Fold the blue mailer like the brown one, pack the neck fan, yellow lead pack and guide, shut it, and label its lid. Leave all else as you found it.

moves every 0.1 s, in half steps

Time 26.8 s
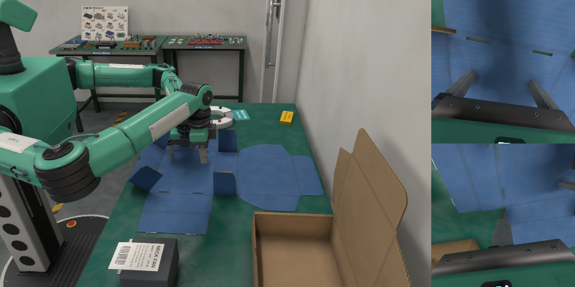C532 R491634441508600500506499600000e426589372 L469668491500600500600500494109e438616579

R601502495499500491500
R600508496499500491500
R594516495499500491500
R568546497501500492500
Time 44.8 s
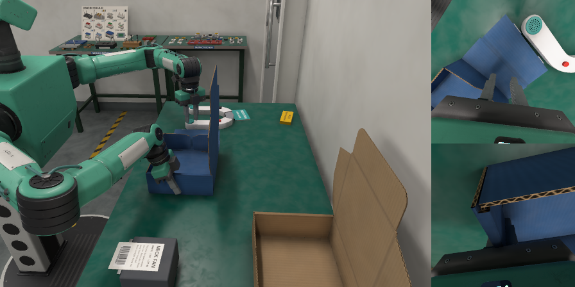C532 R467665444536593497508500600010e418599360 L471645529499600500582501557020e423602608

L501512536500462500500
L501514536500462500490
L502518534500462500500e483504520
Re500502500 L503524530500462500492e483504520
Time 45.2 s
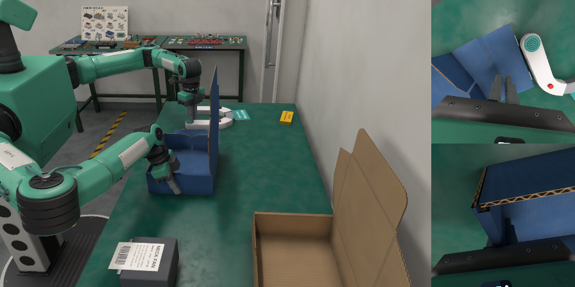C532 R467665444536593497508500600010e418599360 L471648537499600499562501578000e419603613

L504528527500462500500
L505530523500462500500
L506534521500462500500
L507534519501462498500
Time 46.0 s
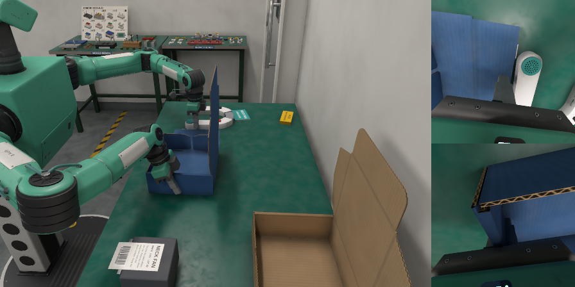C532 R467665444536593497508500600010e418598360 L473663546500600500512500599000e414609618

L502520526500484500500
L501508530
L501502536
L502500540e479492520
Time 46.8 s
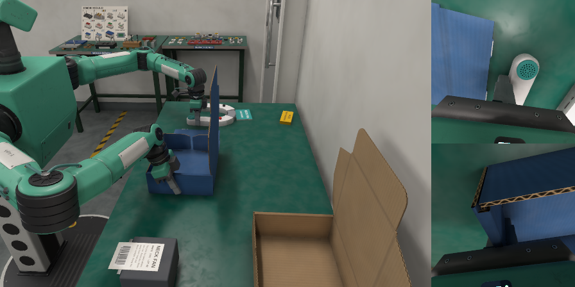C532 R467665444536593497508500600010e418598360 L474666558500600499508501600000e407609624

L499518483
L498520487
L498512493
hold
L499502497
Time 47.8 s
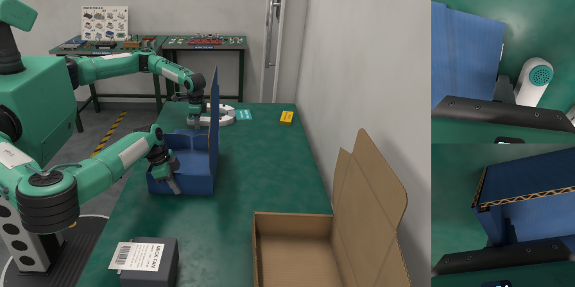C532 R467665444536593497508500600010e418598360 L474669553500600500508500600000e410611622

L498494487
L498484493
L499468491
L499450485
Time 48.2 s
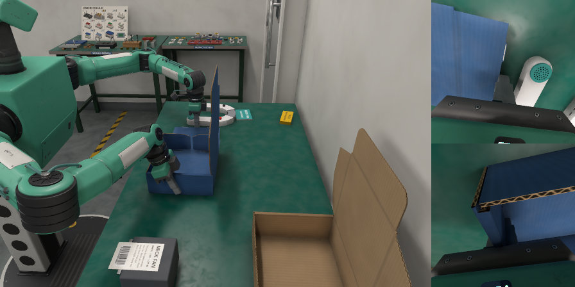C532 R467665444536593497508500600010e418598360 L474664552500600500507500600000e411610621

L498438474
L495434456498500499500e523474480
L494442452e523472480
L499488496e500496500
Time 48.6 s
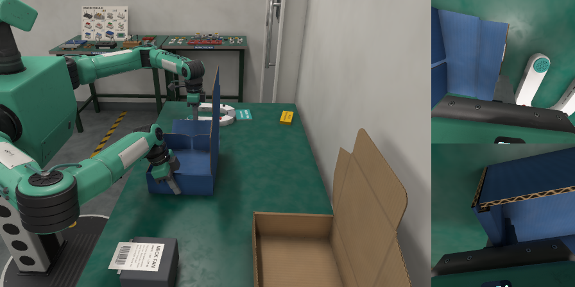C532 R467665444536593497508500600010e418598360 L473652546500600500508500600000e414604618

L502538545e473516525
L502572551
L500576527
L500548506
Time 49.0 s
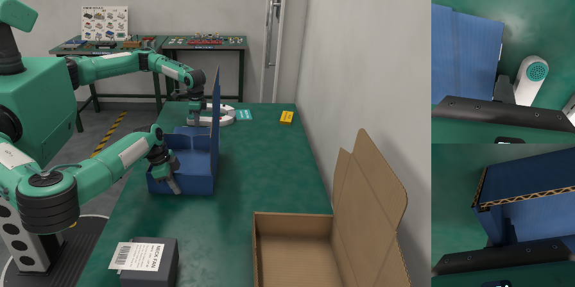C532 R467665444535593497508500600010e418598360 L474666554500600499508501600000e410609622

hold
L499500497
hold
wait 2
L499502491
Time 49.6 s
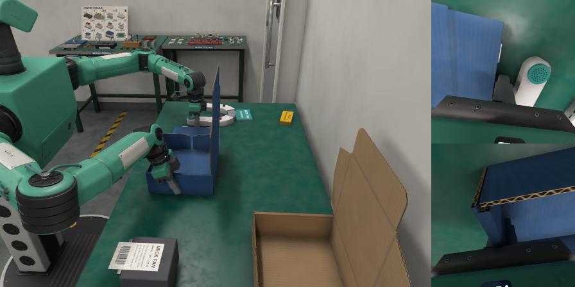C532 R467665444535593497508500600010e418598360 L474667554500600499507501600000e409610622

L499504485
L499492485
L499476491
L497468489
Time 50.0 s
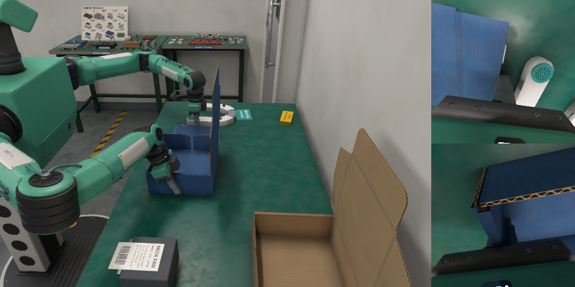C532 R467665444535593497508500600010e418598360 L474665552500600500507500600000e411610621

L499464485498500499500
L497454476485500501500
L498446468470500501510
L498454461461500502508
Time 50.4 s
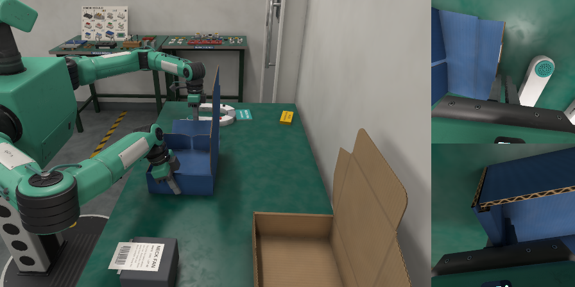C532 R467665444535593497508500600010e418598360 L473655547499599486507514599008e410608622

L497466457460500502517e486508510
L496484453460500502500e486510510
L496498453460500502538e487520508
L497500463459500504500
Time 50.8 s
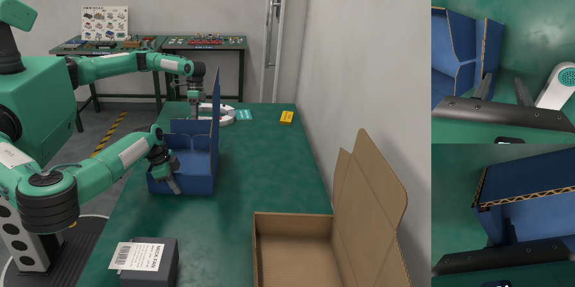C532 R467665444535593497508500600010e418598360 L473652538497590458507543590050e407611624

L498492472460500502529
L498484468461500502500
L498478455464498501515
L496478436466494495500
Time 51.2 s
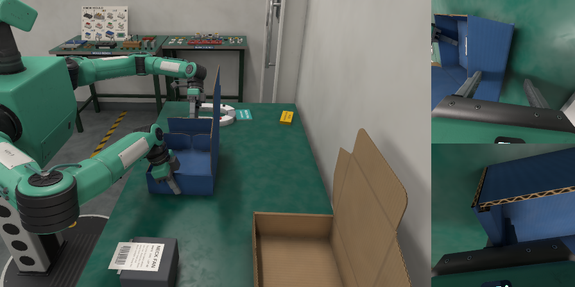C532 R467665444535593497508500600010e418598360 L472649530497575434506566575085e403616626

L494484422470486488500
L495496418481480481500
L494504422491476476494
L494504429504476474500e513492494
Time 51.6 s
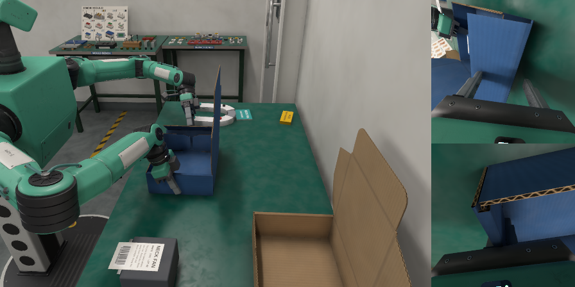C532 R467665444535593497508500600010e418598360 L471648514518565427505574567079e402620626

L494500439514478477486
L496500453525484481500
L496504465533492488491
L498510480538496493500
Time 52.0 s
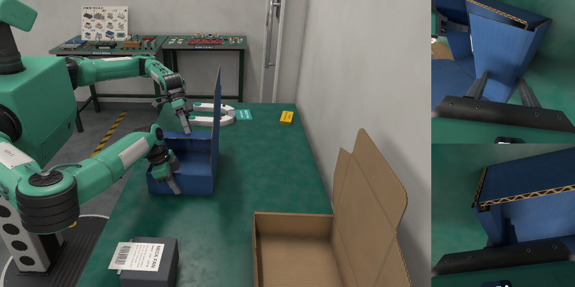C532 R467665444535593497508500600010e418598360 L470648505532573440506562578061e410616621

L499516491539498496493
L499524497539500496500
L499532497540500498495
L500538500540500498500e545480451
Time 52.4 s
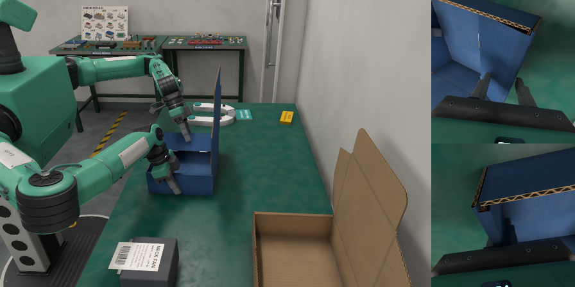C532 R467665444535593497508500600010e418598360 L470654504536587466507533594050e419612612

L500542500540500498493
L499540504540500498500
L500540506540500498490
L501530515540500498489
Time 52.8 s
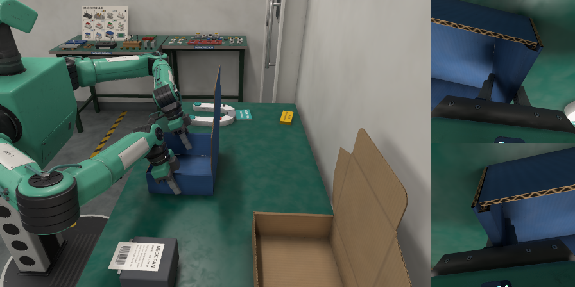C532 R467665444535593497508500600010e418598360 L470661505538592493507504600033e428609601

L501522515536500499490
L501510517517500499467
L501506517497500501500
L500504515493500502500
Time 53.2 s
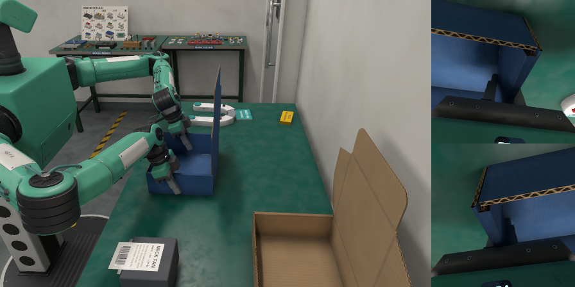C532 R467665444535593497508500600010e418598360 L470662507538592497508500600020e429608599

L501504511496498501500
hold
L500504506504500501500
hold
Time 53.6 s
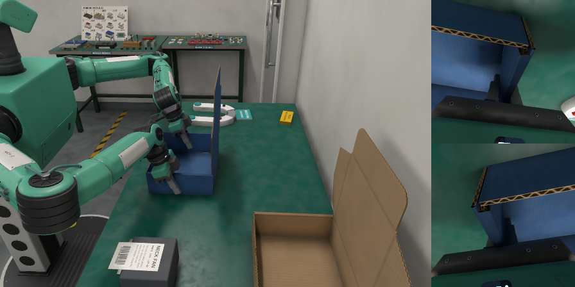C532 R467665444535593497508500600010e418598360 L470662508538593495508502600014e428609601

hold
hold
hold
hold
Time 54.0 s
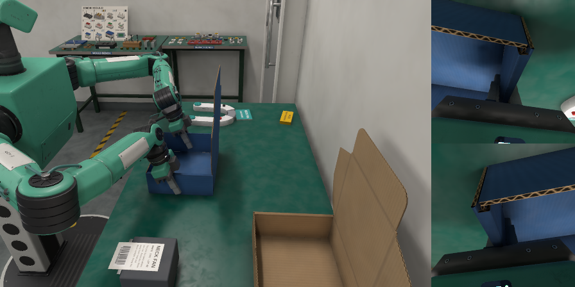C532 R467665444535593497508500600010e418598360 L470662508538593495508502600012e428609601

hold
hold
hold
hold
L499498502
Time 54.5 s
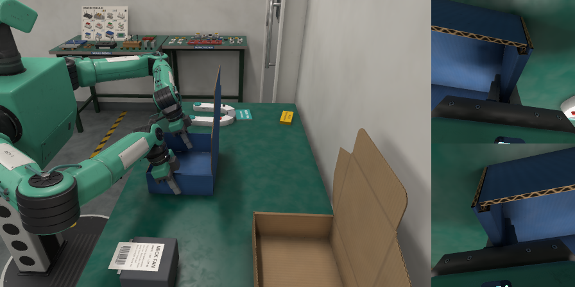C532 R467665444535593497508500600010e418598360 L471662508538593496508502600012e428609601

L499494502
hold
hold
hold
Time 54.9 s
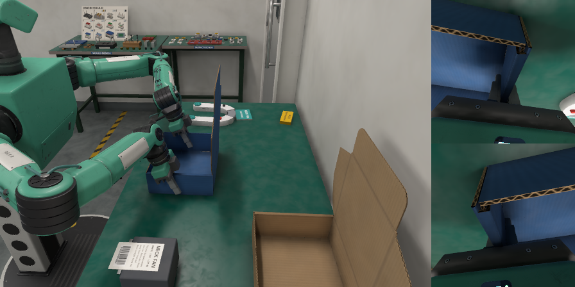C532 R467665444535593497508500600010e418598359 L471662508538593497508500600009e428608600

L500514500500500500504
L500530500e498514499
L498544499e498520499
L498558499e499526497
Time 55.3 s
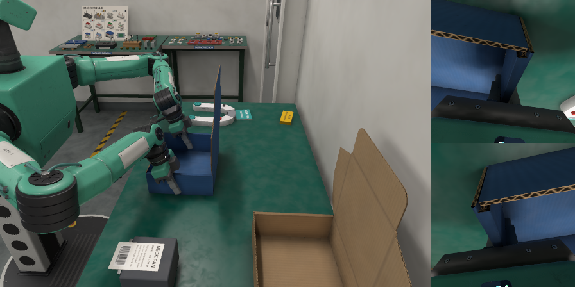C532 R467665444535593497508500600010e418597360 L471664508538592497508500600010e428609600

L498550499e500520500
L500540500e497520501
Le497520501
hold
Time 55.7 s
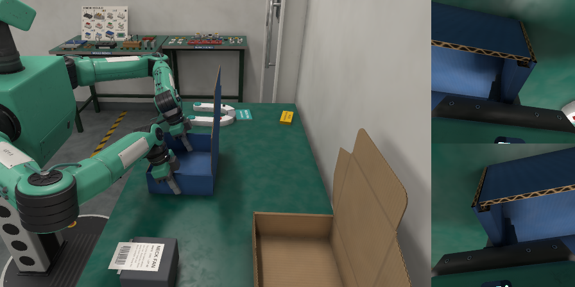C532 R467665444535593497508500600010e418598360 L470666508536593497508500600009e428610600

hold
R501490498502500494519 L503504499499500496519
R501468496 L503470499
R499446496 L503442497497500495500
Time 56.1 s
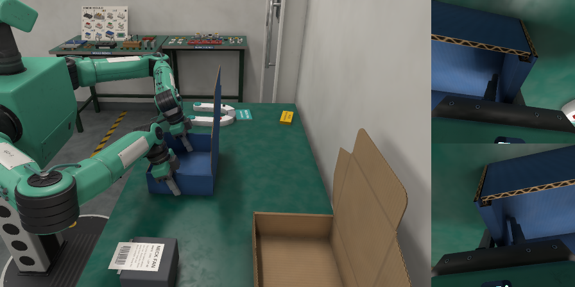C532 R468663444536593497508500600029e417597359 L471664508536593497508500600028e429609600

R494430498499498497500 L496424499497500495504
R496416501499498502500 L497412503
R497406495499500508500e497478501 L503404511501500498508e498448506
R492410472501500515500e480458483 L516416537e483454522
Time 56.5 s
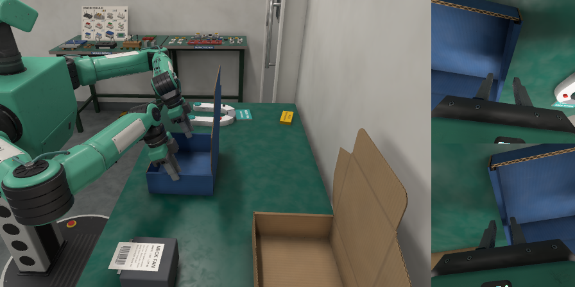C532 R467646443534594497507500600029e416590358 L471646509538593497508500600040e428600601

R481422448502500520500e464452469 L527440566500500500507e469472543
R475442427502500520500e451474455 L535468587
R469464412501500521500e445496449 L541492595500500500508
R468478404501500523500 L546502593499498502500
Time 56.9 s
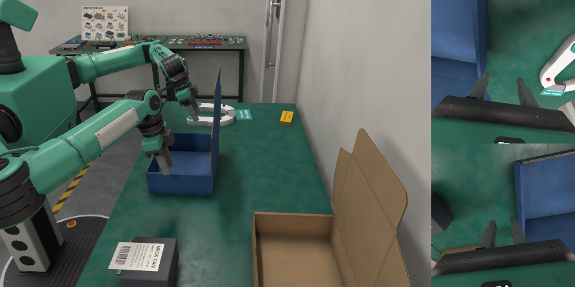C532 R462633429520598499507500600029e406584348 L479638526537593497508500600055e420596612

R470480404501500523500 L547504589499492504506
R471480413500500519500 L544502579498482508500
R472482424501500517500 L539502569496472513505
R479486441500502515500 L538500565496468518500
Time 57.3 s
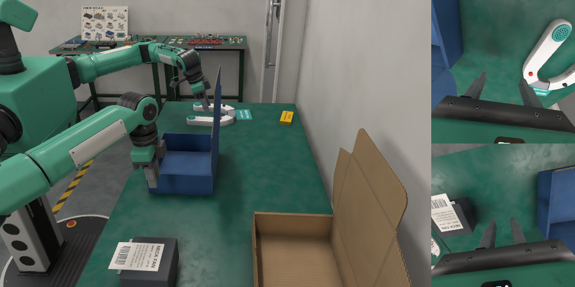C532 R456629410505600500507499600029e394585339 L488639543532595499495503600066e415598618

R486492458499500510500e489502494 L540502563496466518506e509494490
R492496479498500506500e493498496 L541504562494466517500
Re498496499 L541504562494468517505
R496498499500500500500 L539510561495468515500
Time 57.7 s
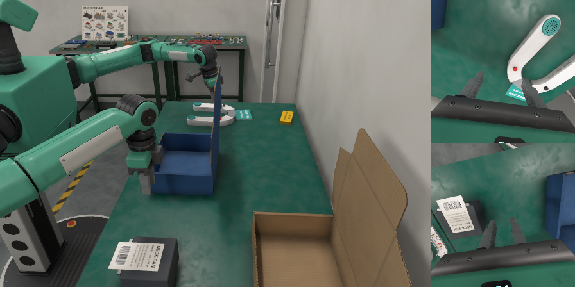C532 R454628404500600500507500600029e391585337 L498640556518598501471504595077e417597616

L539520557497466516500
L531538548496466518500
L524550537495470515500
L512550521496474511500
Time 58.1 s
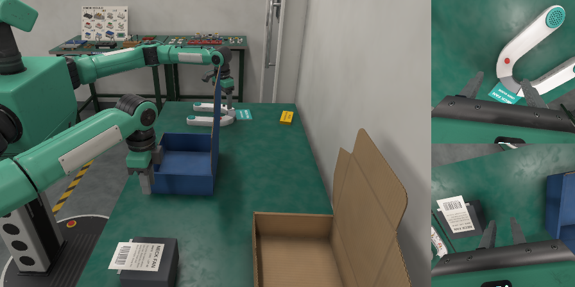C532 R454628404500600500507500600029e391585337 L505647567505600501448502585077e420600612

L502540507497480510500
L498522499498490506500
hold
hold
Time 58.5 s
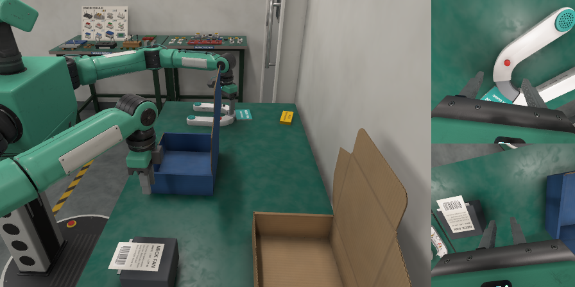C532 R454628404500600500507500600029e391585337 L506653568500600499440501580077e422603610

hold
hold
L499516502
L501536503e504508495
L499550502
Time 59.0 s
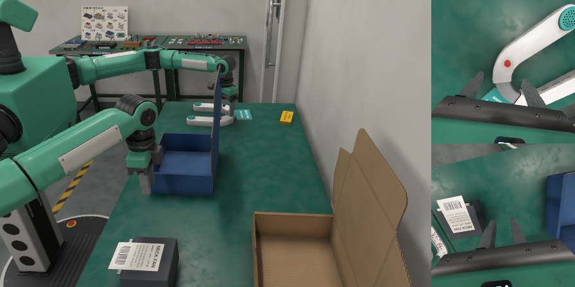C532 R454628404500600500507500600029e391585337 L506657568500600499440501580077e422604610

L500550500500500500492
L498542499
L498528499
L497516501
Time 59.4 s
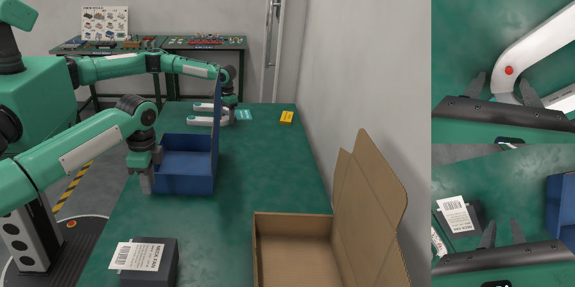C532 R454628404500600500507500600029e391585337 L506665568500600499440501580069e422608609

hold
L498498499
L498496499501500498471
hold
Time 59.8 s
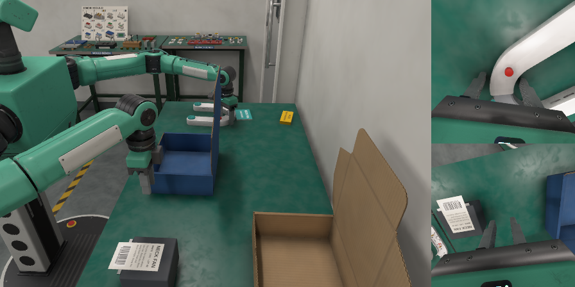C532 R454628404500600500507500600029e391585337 L506667568500600499440501580057e422608610

hold
hold
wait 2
L498480499500500500490
L498460499
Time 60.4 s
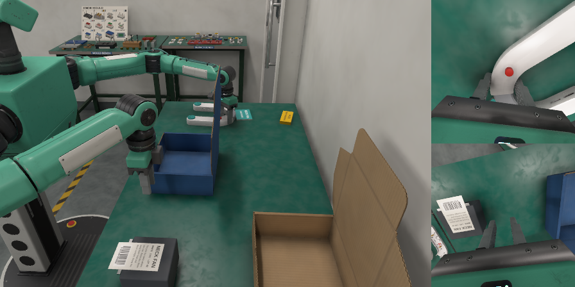C532 R454628404500600500507500600029e391585337 L506666568501600499440501580047e421608610

L496434499
L492416498
L485406487e506460496
Re502498501 L474408471e503460497
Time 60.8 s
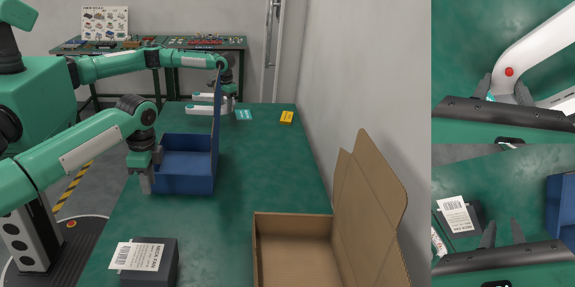C532 R454628404500600500507500600029e391585337 L505650567501600499440501580047e421601610

L455424452e500470500
L441446437e500482500
L431468427e500492500
L428484422e501496498
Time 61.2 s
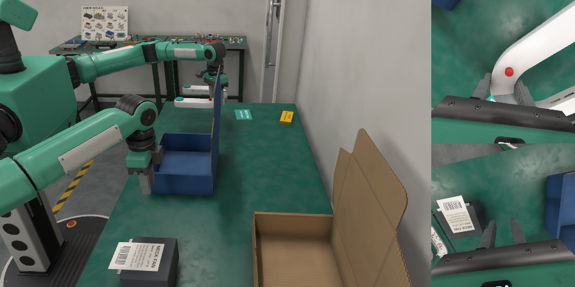C532 R454628404500600500507500600029e391585337 L494638554502600499440501580047e420597612

L427494420e507498492
L427496420e510502489
L430494418e517496478
L434496418501504503500
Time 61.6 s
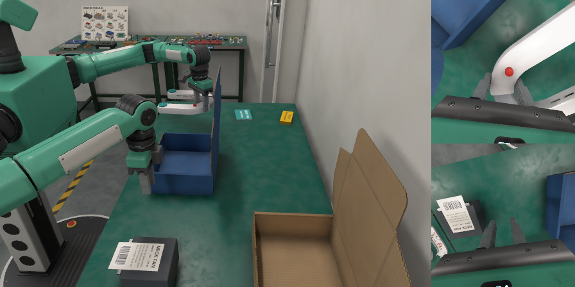C532 R454628404500600500507500600029e391585337 L479637537501600499440501580047e421596611

L447496424501518503500
L459496432499530502500
L464496436499536502500
L468494437501538503500
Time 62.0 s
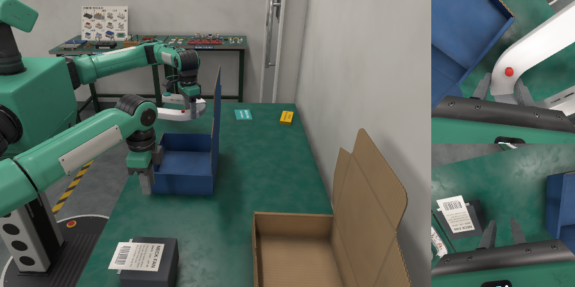C532 R454628404500600500507500600029e391585337 L469636522501600499456501590047e426596604

R497498501 L472494436502538501500
L475494435500538500500
L477494434500536500500e529496448
L482494433502536501500e527490448
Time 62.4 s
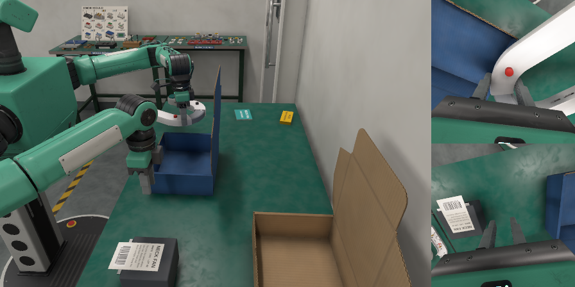C532 R454628404500600500507500600029e391585337 L464636508500600499483501599047e432596595

L484494434502538501500
L485492434502538501500
L484490434500536500500
L484494434500536500500
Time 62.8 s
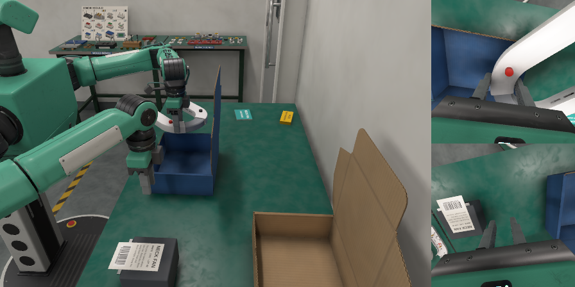C532 R454628404500600500507500600029e391586337 L461635493500600499512501599047e437594583

L485494434502536501500
L485494434502536501500
L485494434500536500500e516492436
L485496434500536500500
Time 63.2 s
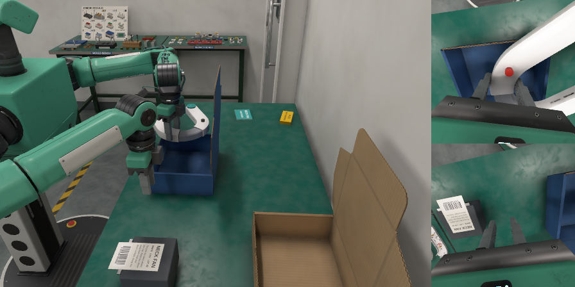C532 R454628404500600500507500600029e391585337 L458634478499600500539501592047e441594569

L485498434501536498500
L485504436501538498500
L486512439501538498500
L486522445500534500500
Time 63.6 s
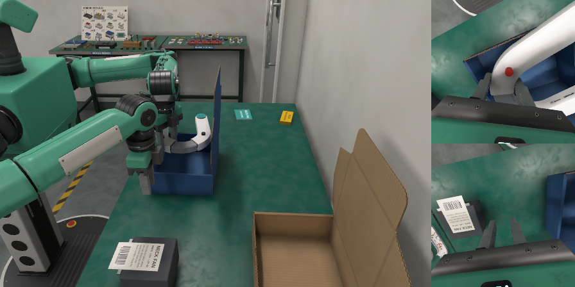C532 R454628404500600500507500600029e391585337 L456636464499600500563501577047e444594556

L490530465500530500500
L496532486501524498500
L498520499501512498500
hold
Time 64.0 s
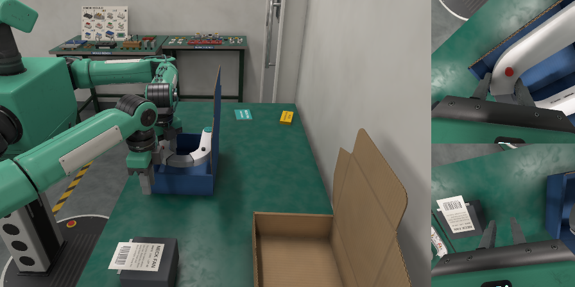C532 R454628404500600500507500600029e391585337 L455642459499600499576501565047e444598552

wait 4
L499496504
hold
hold
hold
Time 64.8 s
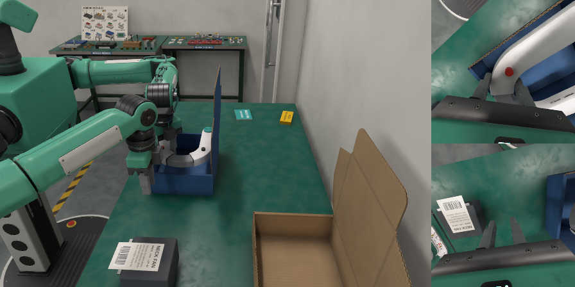C532 R454628404500600500507500600029e391585337 L455642459499600499576501565047e444598552

L498512506501502498500
L497532510498502499500e500516513
L497556510e500528515
L498570506e499540504
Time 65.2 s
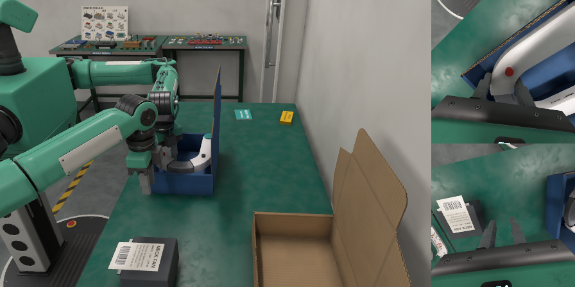C532 R454628404500600500507500600029e391585337 L454652460499600498576502565047e444602554

L499572502e499540497
L499560502e498528499
L497550503
L499530502
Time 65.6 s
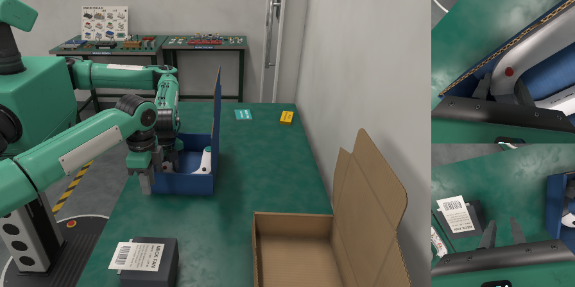C532 R454628404500600500507500600029e391585337 L454664460498600498576502565047e444609554

L499516502
hold
hold
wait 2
L501498503499500502513
